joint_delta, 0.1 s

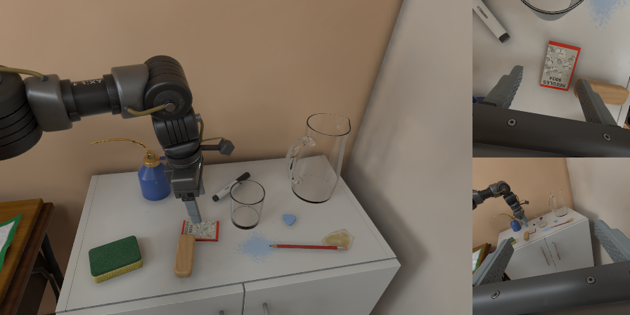R joints 69 42 -40 144 -44 -15 -68, 414 -35 332, 30 95 -7, 95 -31 -5, 110. L joints -7 99 4 82 -79 12 -107, 377 702 76, 15 -3 -99, -19 -98 0, 74. Torso joints 601. Camera 353 228 572, 17 77 -61, 98 -19 4

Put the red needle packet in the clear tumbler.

R500500500499500500500500 L401543534495542542525500
